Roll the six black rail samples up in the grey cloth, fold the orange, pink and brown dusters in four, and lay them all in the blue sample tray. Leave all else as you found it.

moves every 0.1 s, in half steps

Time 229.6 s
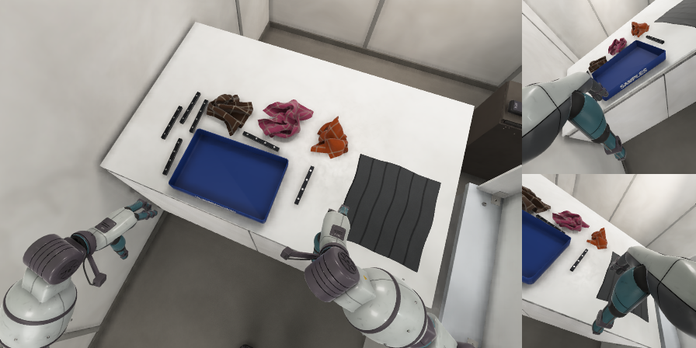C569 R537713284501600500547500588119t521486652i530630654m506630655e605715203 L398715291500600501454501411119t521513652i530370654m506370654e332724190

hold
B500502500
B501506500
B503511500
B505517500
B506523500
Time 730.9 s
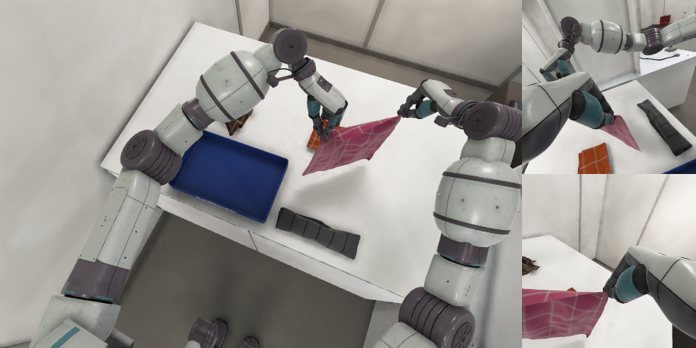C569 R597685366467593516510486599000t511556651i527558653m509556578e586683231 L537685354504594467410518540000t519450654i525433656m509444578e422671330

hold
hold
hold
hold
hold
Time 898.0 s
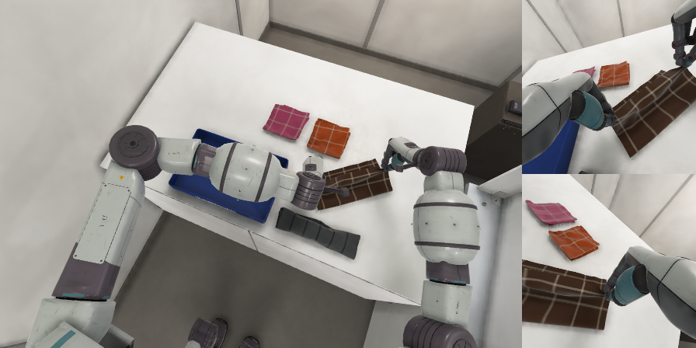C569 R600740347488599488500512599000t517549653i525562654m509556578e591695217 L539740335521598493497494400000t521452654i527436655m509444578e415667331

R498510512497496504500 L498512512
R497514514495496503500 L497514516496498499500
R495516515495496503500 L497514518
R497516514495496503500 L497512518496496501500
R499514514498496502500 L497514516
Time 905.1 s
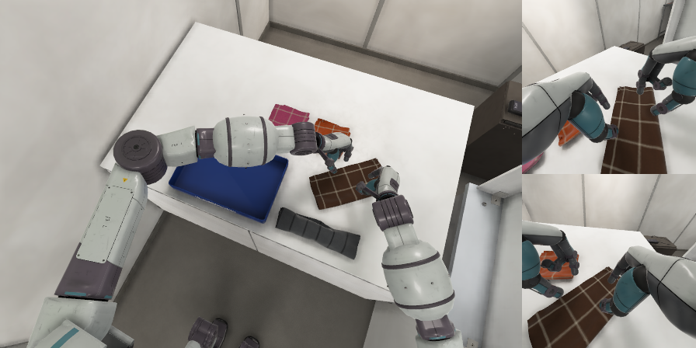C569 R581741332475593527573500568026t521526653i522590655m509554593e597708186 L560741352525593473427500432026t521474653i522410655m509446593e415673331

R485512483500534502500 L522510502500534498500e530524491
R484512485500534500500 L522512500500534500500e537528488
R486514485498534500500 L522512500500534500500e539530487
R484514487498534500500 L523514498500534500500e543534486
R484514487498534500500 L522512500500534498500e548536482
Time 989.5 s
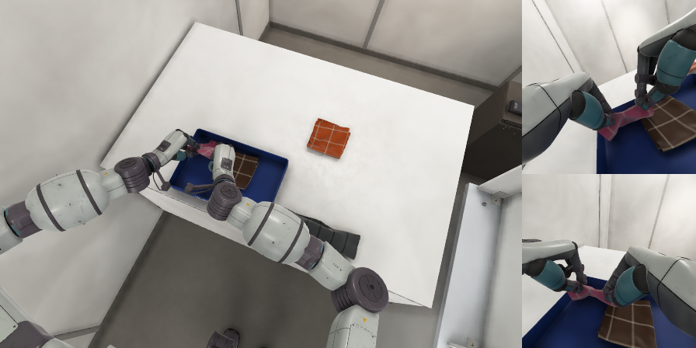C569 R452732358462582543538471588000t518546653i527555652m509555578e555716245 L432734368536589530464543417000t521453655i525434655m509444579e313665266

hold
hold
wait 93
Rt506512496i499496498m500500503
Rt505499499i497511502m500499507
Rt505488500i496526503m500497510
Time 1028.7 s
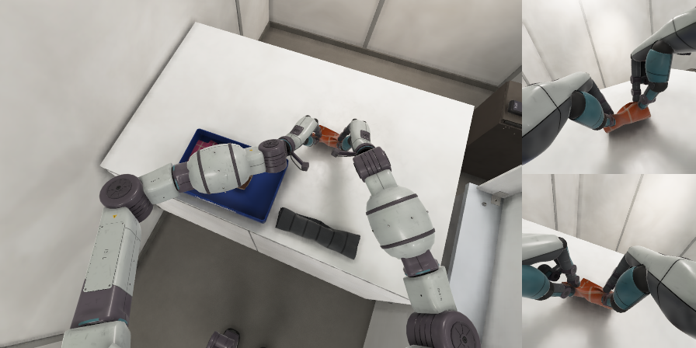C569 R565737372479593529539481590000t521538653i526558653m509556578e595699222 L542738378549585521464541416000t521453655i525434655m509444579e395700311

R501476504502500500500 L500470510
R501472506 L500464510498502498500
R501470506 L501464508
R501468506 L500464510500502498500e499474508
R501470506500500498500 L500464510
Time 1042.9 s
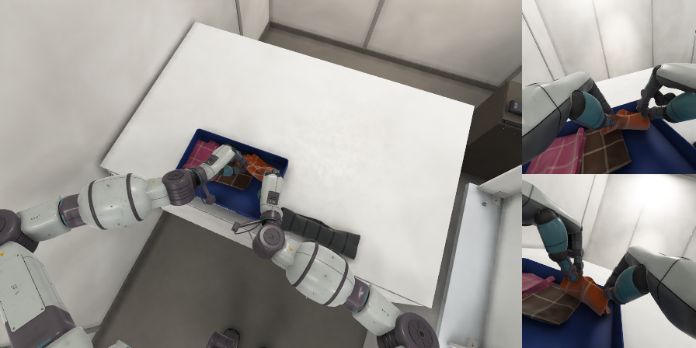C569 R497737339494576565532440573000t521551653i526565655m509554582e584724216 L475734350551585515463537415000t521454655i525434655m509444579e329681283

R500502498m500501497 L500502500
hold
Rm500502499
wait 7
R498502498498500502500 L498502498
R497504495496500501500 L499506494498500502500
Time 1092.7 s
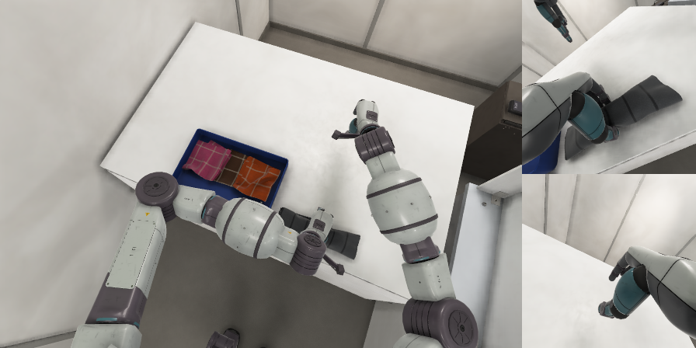C569 R571722380494595530539474588037t521518653i522598655m508554593e592692229 L538755295500600500459500409046t522477653i530411654m506411655e418701312

Lt500496500i500504500m500505500
L500502500t500495500i500505500m500505500
L500502500t500499500i500505500m500506500
Li500505500m500506500
Li500506500m500507499
Li500506500m500507499
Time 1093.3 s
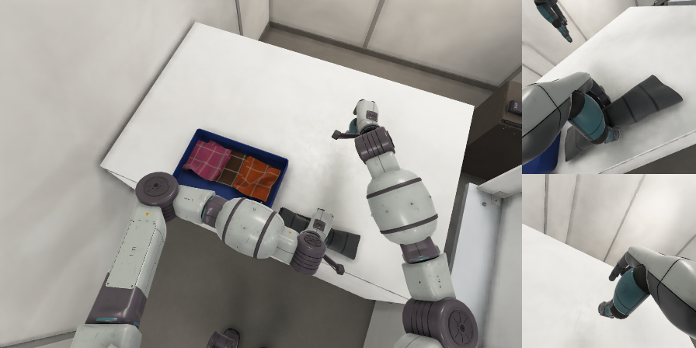C569 R571722380494595530539474588037t521518653i522598655m508554593e592692229 L538755295500600500459500409045t521481654i530415655m506416656e418701312

Li500507500m500502499
Lt500496500i500508499
Lt500489499i500507498m500505498
Lt501476496i500515495m500509497
Lt503464492i500522492m501513496
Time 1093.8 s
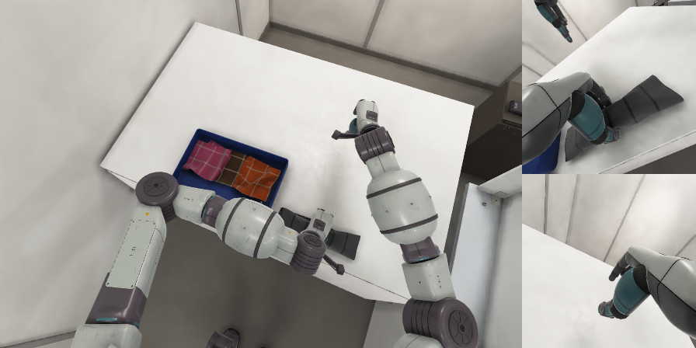C569 R571722380494595530539474588037t521518653i522598655m508554593e592692229 L538755295500600500459500409044t521481654i530418655m505417655e418701312

Lt503461491i499524492
Li499523492m501513495
Lt503461490i499523492
Lt503461490i500524492m500513495
Lt503460490
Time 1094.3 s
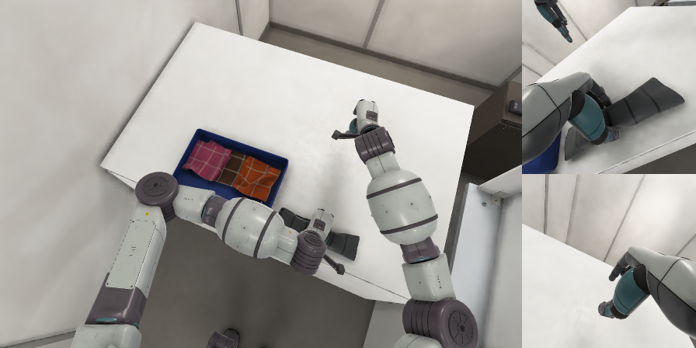C569 R571722380494595530539474588037t521518653i522598655m508554593e592692229 L538754295500600500459500409042t521481653i530419655m506418654e418701312

hold
Lm500513496
Lt503460490
Lm501514495
Li499525492
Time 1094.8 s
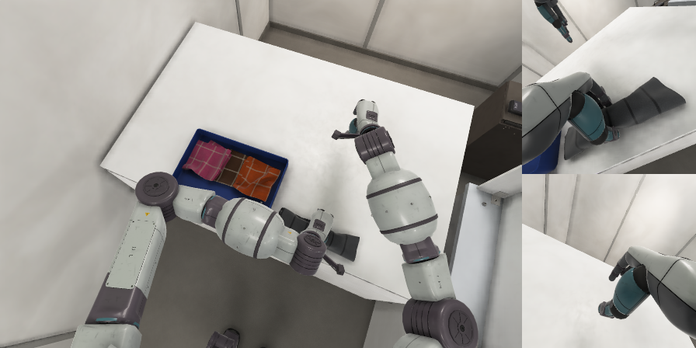C569 R571722380494595530539474588037t521518653i522598655m508554593e592692229 L538755295500600500459500409042t521481653i530419655m506418655e418701312

hold
hold
hold
Lm500515495
hold
hold
Lt503459490
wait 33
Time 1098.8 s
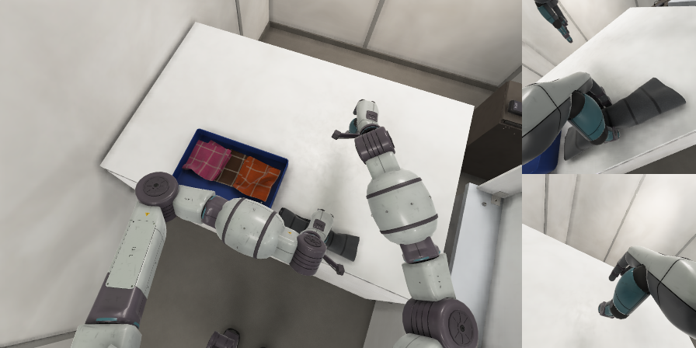C569 R571722380494595530539474588037t521518653i522598655m508554593e592692229 L538755295500600500459500409042t521481653i530419655m506418655e418701312

hold
hold
hold
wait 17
L500500500
L500496500
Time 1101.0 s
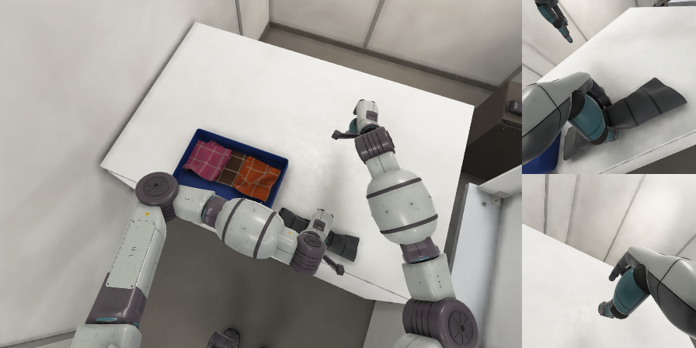C569 R571722380494595530539474588037t521518653i522598655m508554593e592692229 L538755295500600500459501409042t521481654i530419655m506418655e418701312

L500490500
L500484500
L500478500i500526491
L500474500
L500468500e505480507
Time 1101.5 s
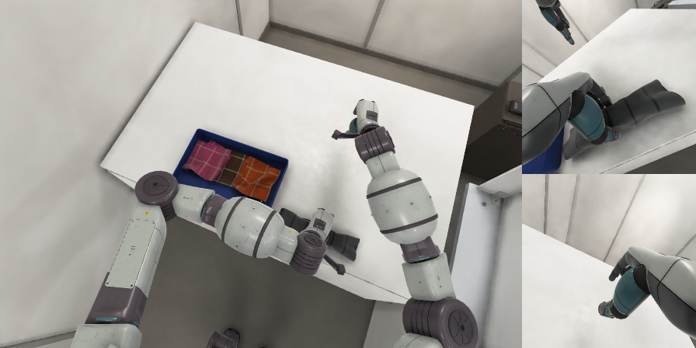C569 R571722380494595530539474588037t521518653i522598655m508554593e592692229 L538752295500600500459500409042t521481654i531419655m506418656e418700313

L500464502
L502462502
L500464500
L500462498
L500462498
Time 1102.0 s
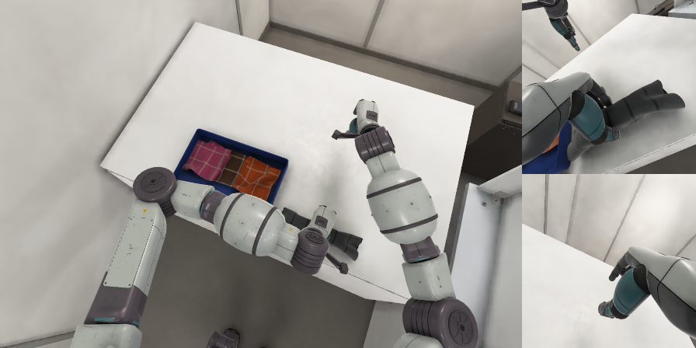C569 R571722380494595530539474588037t521518653i522598655m508554593e592692229 L538743295500600500459500409042t521481654i531419655m506418656e419696314

L500466500e505480505
L500472500e503480505
L500482500
hold
hold
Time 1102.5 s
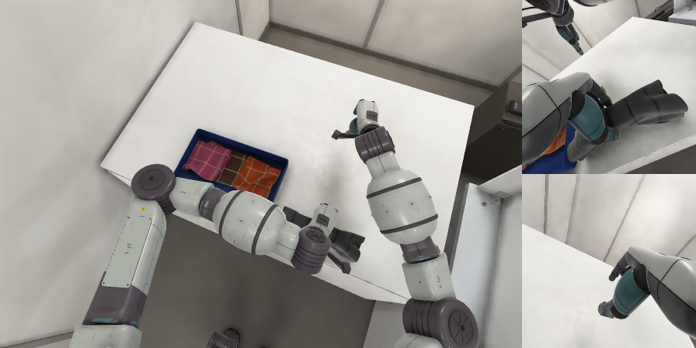C569 R571722380494595530539474588037t521518653i522598655m508554593e592692229 L538738295500600500459500409042t521481654i531419655m506418656e420692315

hold
hold
hold
hold
Lt504460490m501516494
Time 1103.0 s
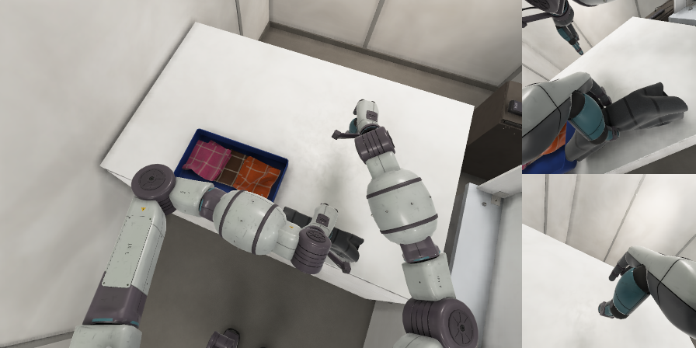C569 R571722380494595530539474588037t521518653i522598655m508554593e592692229 L538738295500600500459500409038t521478653i531421655m506419656e420692315

Lt504461490
Lt504462490i498521493
Li498522493m500512496
Lt504463489i499520493
Lt504468490i500520493m500511496
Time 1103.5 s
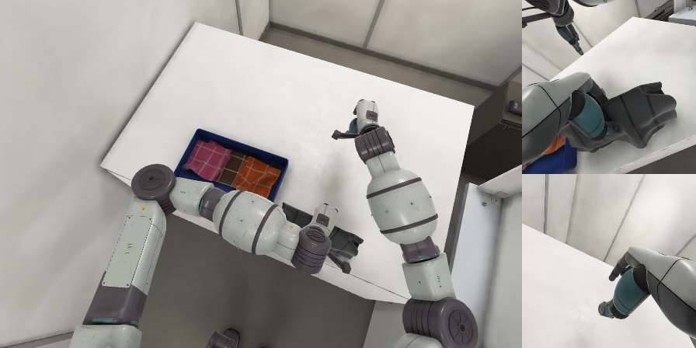C569 R571722380494595530539474588037t521518653i522598655m508554593e592692229 L538738295500600500459500409017t521465652i529429654m506427654e420692315

Lt504470490m500512496
Li500521492
Lt504468489i499522491m500513495
Li499521492m501513495
Lt503471491i499520492m501512495
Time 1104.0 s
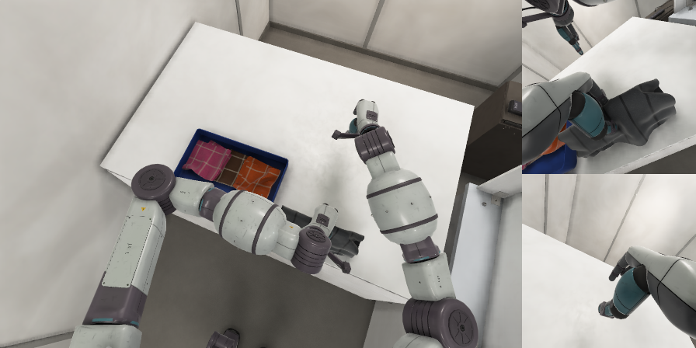C569 R571722380494595530539474588037t521518653i522598655m508554593e592692229 L538738295500600500459500409015t521465653i528430654m505429655e420692315

Lt502474492i501519493m501510496
Lm500511495
Lt502474493m500511496
Lt503473492i500519493
hold
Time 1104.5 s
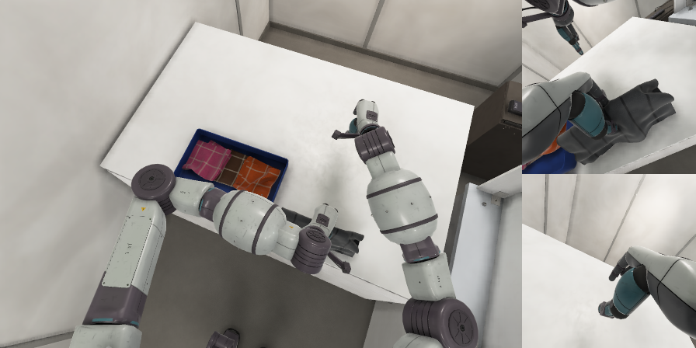C569 R571722380494595530539474588037t521518653i522598655m508554593e592692229 L538738295500600500459500409015t521466653i529431655m505431655e420692315

Lt503471491i499519493m501511495
Lt502470491i498520492m501512495
Lt503469490
Lt503468489i500521491m502512494
Lt503466489i501522491m502513494
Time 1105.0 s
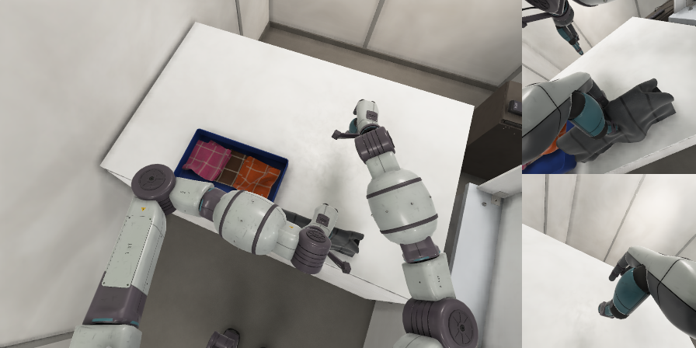C569 R571722380494595530539474588037t521518653i522598655m508554593e592692229 L538738295500600500459500409015t522466654i528432655m505431656e420692315

Lt503465489i501523491
Lt503464488i499523490
Lt503462487m500515493
Lt505460486i491521491m500516492
Li500525489
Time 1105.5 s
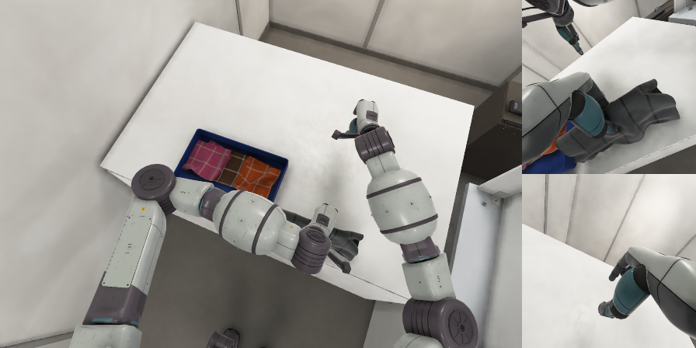C569 R571722380494595530539474588037t521518653i522598655m508554593e592692229 L538738295500600500459500409014t521467654i527433655m505432656e420692315

Lt504460486
Lt504459486m502515493
Li497525489
Li497526489
Lm501516492
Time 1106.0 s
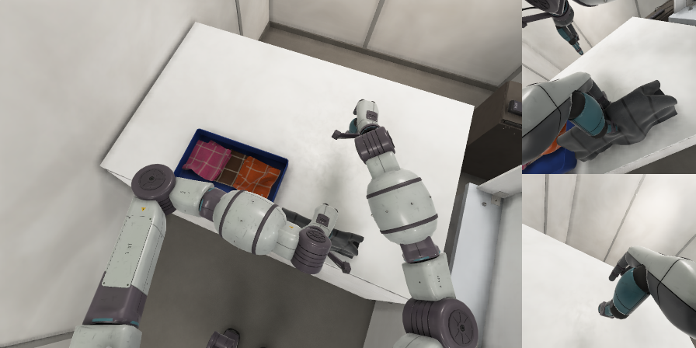C569 R571722380494595530539474588037t521518653i522598655m508554593e592692229 L538738295500600500459500409014t521467654i530433656m506432657e420692315

Lt504458485m501517491
Li499526489
Li499527488m502516492
hold
Lt505456485m502516492
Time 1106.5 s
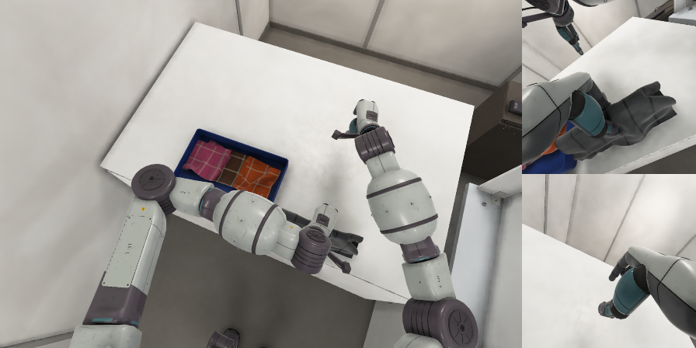C569 R571722380494595530539474588037t521518653i522598655m508554593e592692229 L538738295500600500459500409014t521468655i529435656m505433657e420692315

hold
hold
Lm502517491
Li499527488
hold
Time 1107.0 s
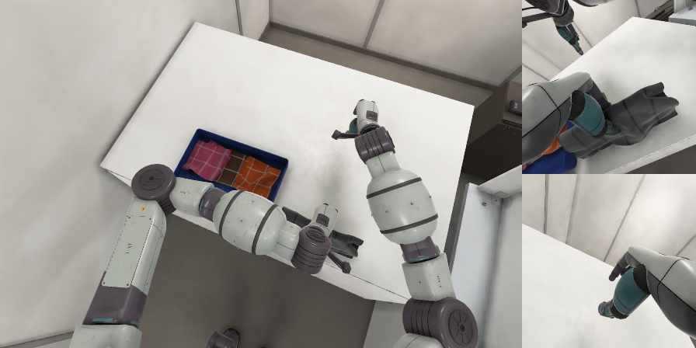C569 R571722380494595530539474588037t521518653i522598655m508554593e592692229 L538738295500600500459500409014t520468655i529436655m508432658e420692315

Lt505455484
hold
hold
hold
hold
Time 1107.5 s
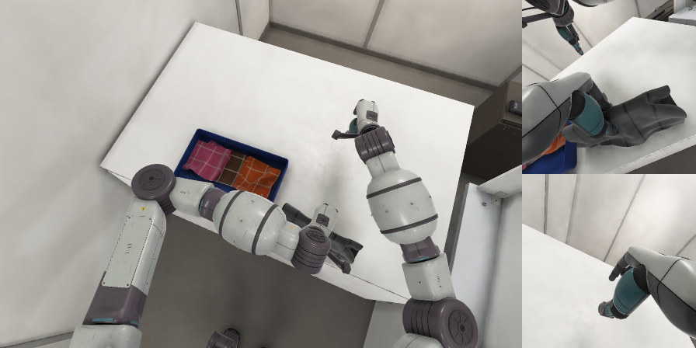C569 R571722380494595530539474588037t521518653i522598655m508554593e592692229 L538738295500600500459500409014t517469655i531437655m510432658e420692315

hold
hold
hold
hold
hold
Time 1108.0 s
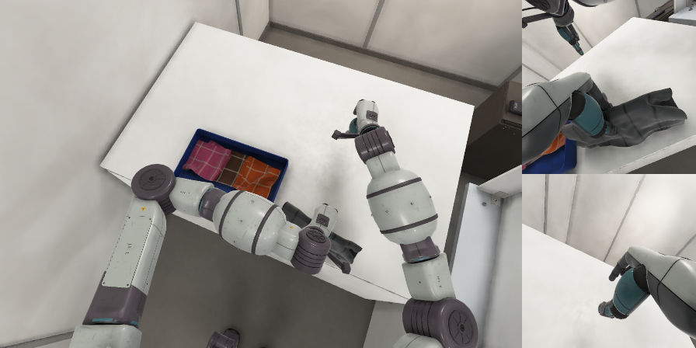C569 R571722380494595530539474588037t521518653i522598655m508554593e592692229 L538738295500600500459500409013t515468655i531437655m510432658e420692315

hold
hold
hold
hold
hold
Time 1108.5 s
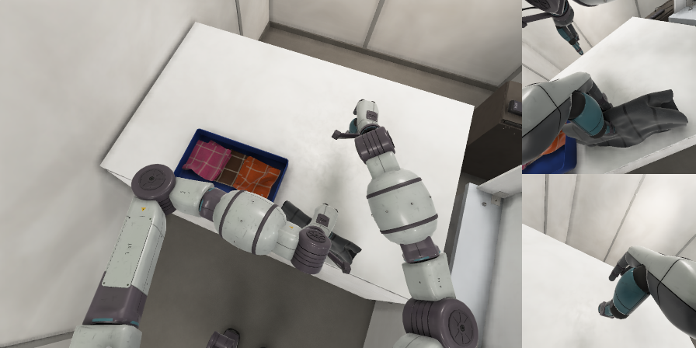C569 R571722380494595530539474588037t521518653i522598655m508554593e592692229 L538738295500600500459500409013t515468654i531438655m510432658e420692315

hold
hold
hold
hold
hold
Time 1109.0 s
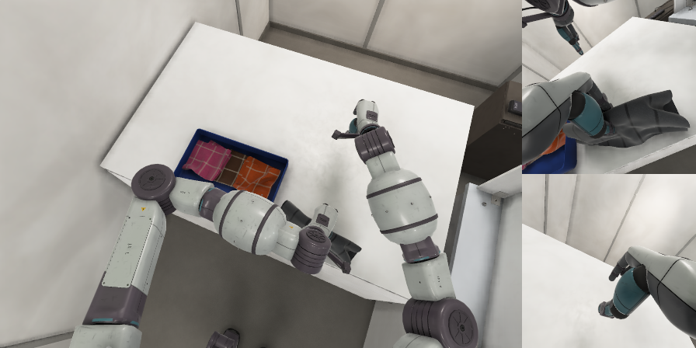C569 R571722380494595530539474588037t521518653i522598655m508554593e592692229 L538738295500600500459500409013t515468655i531437655m510432658e420692315

hold
hold
Li498523489
Lm497519490
hold
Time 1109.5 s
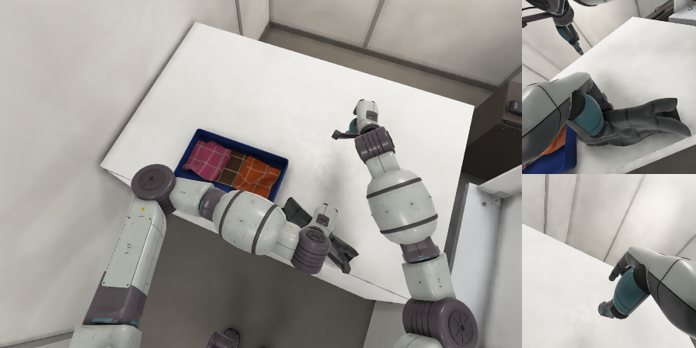C569 R571722380494595530539474588037t521518653i522598655m508554593e592692229 L538738295500600500459500409013t514468654i530438655m509432658e420692315

hold
hold
hold
hold
hold
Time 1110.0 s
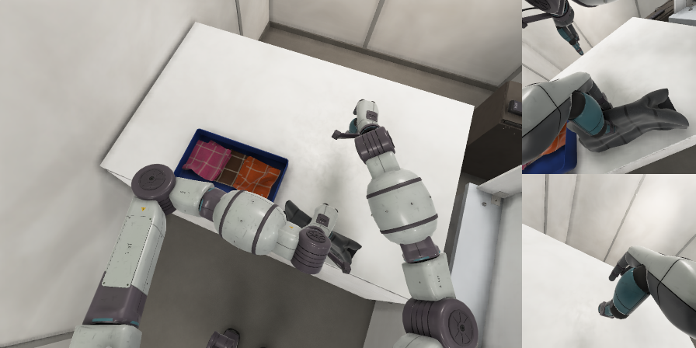C569 R571722380494595530539474588037t521518653i522598655m508554593e592692229 L538738295500600500459500409013t516467655i529437655m507432658e420692315

hold
hold
hold
hold
hold
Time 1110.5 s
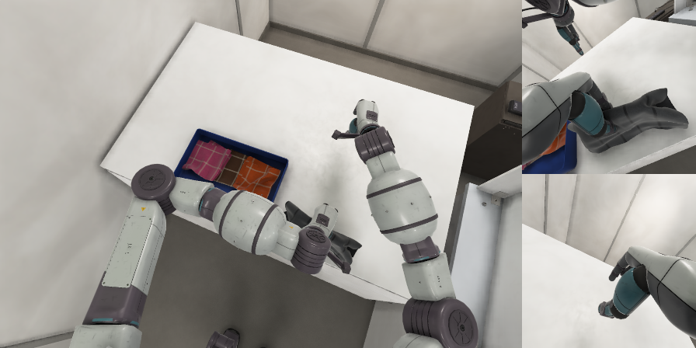C569 R571722380494595530539474588037t521518653i522598655m508554593e592692229 L538738295500600500459500409013t517467655i529436655m507432658e420692315

hold
hold
hold
hold
hold
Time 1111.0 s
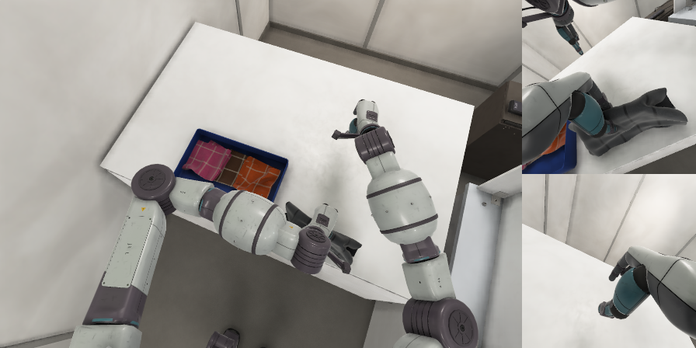C569 R571722380494595530539474588037t521518653i522598655m508554593e592692229 L538738295500600500459500409013t517467655i529436655m507432658e420692315

hold
hold
hold
hold
hold
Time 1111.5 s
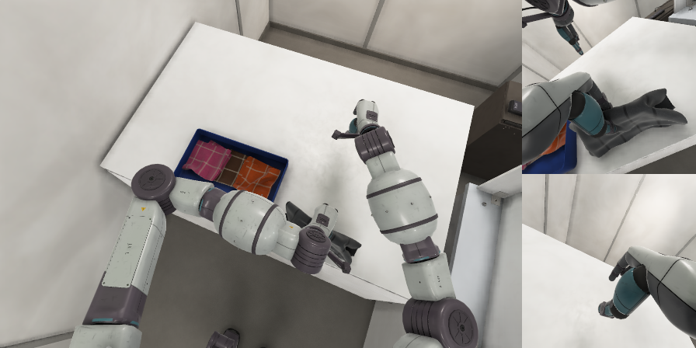C569 R571722380494595530539474588037t521518653i522598655m508554593e592692229 L538738295500600500459500409013t517467655i529436655m507432658e420692315

hold
hold
hold
hold
hold
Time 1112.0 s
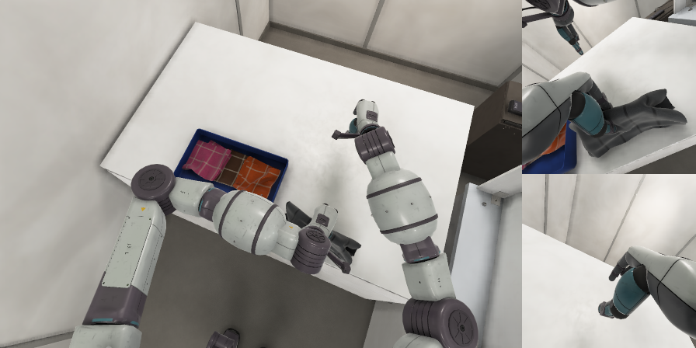C569 R571722380494595530539474588037t521518653i522598655m508554593e592692229 L538738295500600500459500409013t517467655i529436655m507432658e420692315

hold
hold
hold
hold
hold
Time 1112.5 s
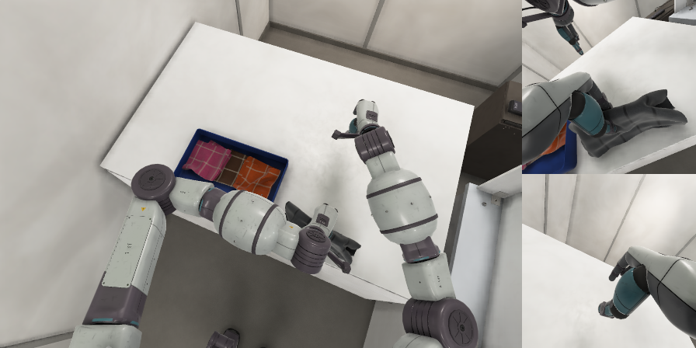C569 R571722380494595530539474588037t521518653i522598655m508554593e592692229 L538738295500600500459500409012t517466655i529436655m507432658e420692315

hold
hold
hold
hold
hold
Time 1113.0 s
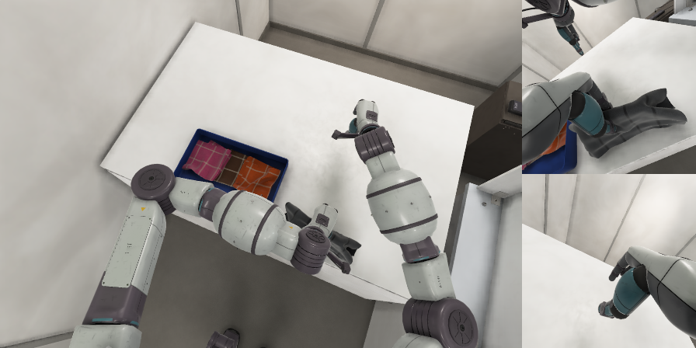C569 R571722380494595530539474589037t521518653i522598655m508554593e591692229 L538738295500600500459501409013t517466655i529436655m507432658e420692315

Li499526488
hold
hold
hold
hold
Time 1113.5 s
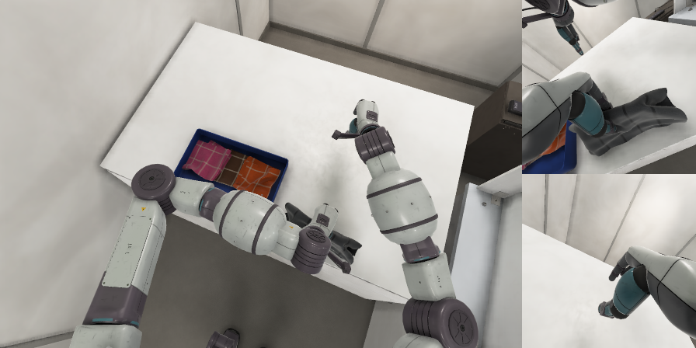C569 R571722380494595530539474588037t521518653i522598655m508554593e592692229 L538738295500600500459500409013t517466655i530436655m507431658e420692315

hold
hold
hold
hold
hold
hold
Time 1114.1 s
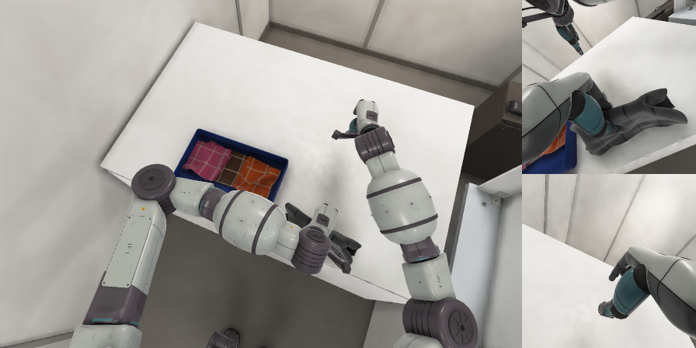C569 R571722380494595530539474588037t521518653i522598655m508554593e592692229 L538738295500600500459500409013t517466655i530435656m507431658e420692315

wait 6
L498502498
L497508495
L497516493
L496520491
L496524491
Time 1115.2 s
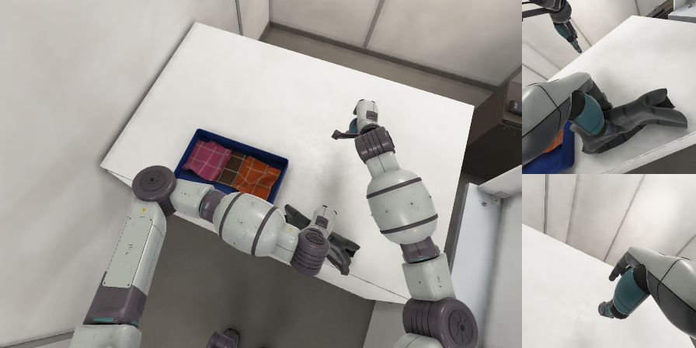C569 R571722380494595530539474589037t521518653i522598655m508554593e592692229 L537741294500600500459500409013t517466655i530435656m507431658e419695314

L496524491
L496524491
L494522489e498508498
L496518491e498506500
L497518493e498506498
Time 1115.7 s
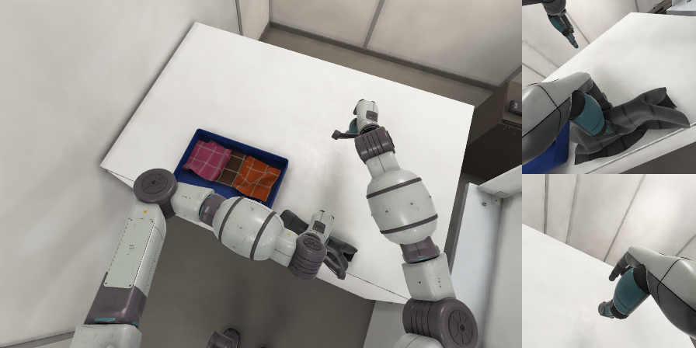C569 R571722380494595530539474588037t521518653i522598655m508554593e592692229 L536746292500600500459500409012t517466654i530435656m507431658e419697314

L498514498e498506498
hold
hold
hold
hold
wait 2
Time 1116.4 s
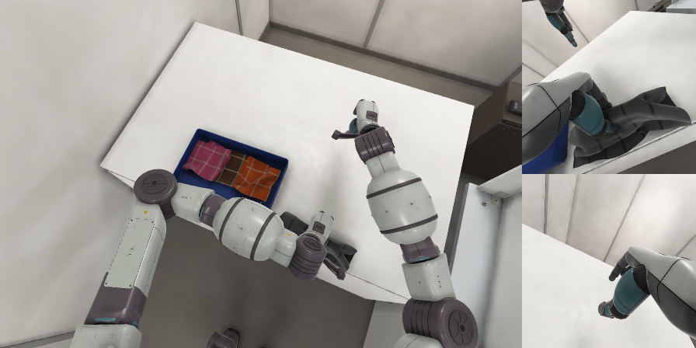C569 R571722380494595530539474588037t521518653i522598655m508554593e592692229 L536748292500600500459500409012t518464654i530434656m507431658e419698313

L498498498
L498488500
L500474502
L501460504
L501452504
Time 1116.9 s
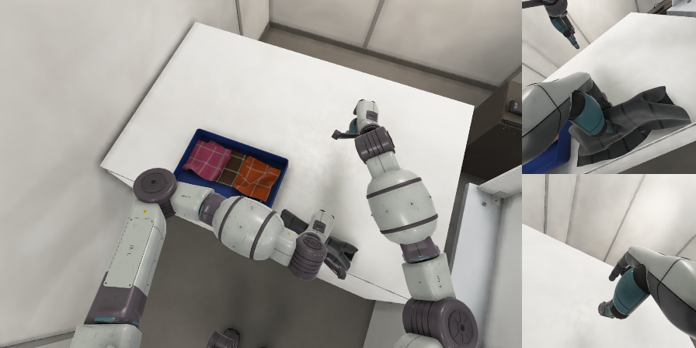C569 R571722380494595530539474589037t521518653i522598655m508554593e592692229 L536744292500600500459500409012t518465654i530434656m507431658e419696314

L499452504e502472509
L499450508e502468509
L496446511e499468508
L494442519e492468509
L489440524e486466510
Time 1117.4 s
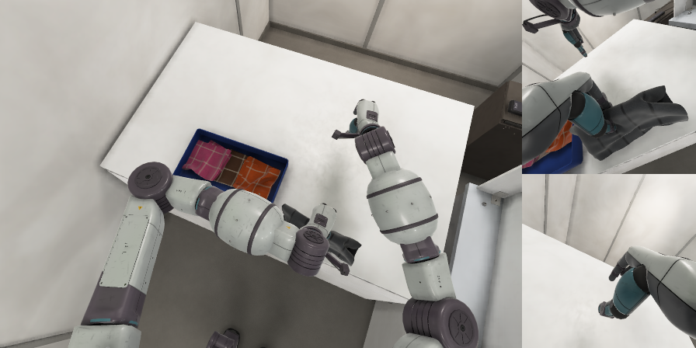C569 R571722380494595530539474588037t521518653i522598655m508554593e592692229 L535731295500600500459500409012t518465654i530434656m507431658e418689316

L482442533e478468508
L474450540e466472506
L462462550e448472505
L455472557e441476501
L448478560e431482499
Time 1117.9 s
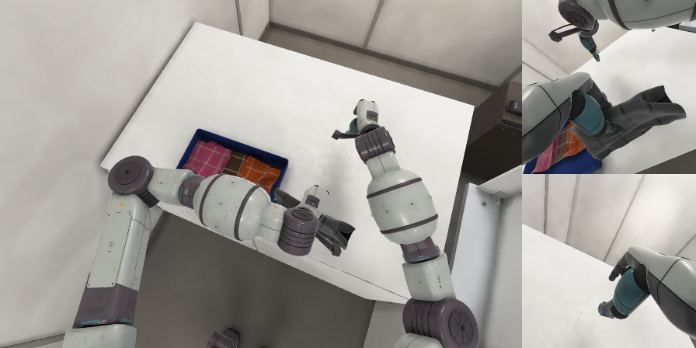C569 R571722380494595530539474588037t521518653i522598655m508554593e592692229 L528721306500600500459500409012t518465654i530434656m507431658e408682317

L446484559e430488495
L446486561500498500500e430488493
L446488561e430486491
L446490559e435488490
L446490559e435488488
